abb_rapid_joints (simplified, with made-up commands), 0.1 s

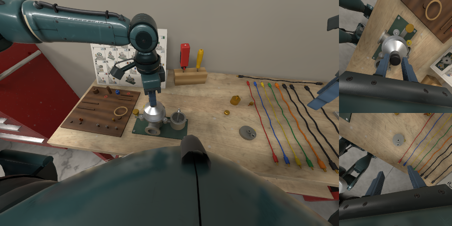R joints 123 71 -102 116 -71 103 0, 366 -318 1099, -1 0 -100, 72 -69 0, 58. L joints 105 36 -103 113 99 -83 8, 403 118 991, 1 2 -100, 92 39 2, 32. Torso joints 397. Base. Head 8 53. Camera 103 11 1317, 60 9 -80, 15 -99 0
T_ROB_R: MoveAbsJ [122.9,70.9,-101.5,116.3,-71.4,103.3,0.1], v10, fine, tool0;
T_ROB_R: g_MoveTo 57.9;
T_ROB_L: MoveAbsJ [105.4,35.9,-102.8,112.8,99.4,-83.2,7.6], v10, fine, tool0;
T_ROB_L: g_MoveTo 31.5;
Set_torso [397.0];
Set_base [0.0,0.0,0.0];
Set_head [8.5,52.9];

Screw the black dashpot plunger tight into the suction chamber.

T_ROB_R: MoveAbsJ [123.0,70.9,-101.5,116.2,-71.3,103.3,0.0], v10, fine, tool0;
T_ROB_L: MoveAbsJ [106.8,35.7,-104.3,112.8,100.2,-82.0,34.8], v60, fine, tool0;
Set_base [0.0,-0.1,0.0];
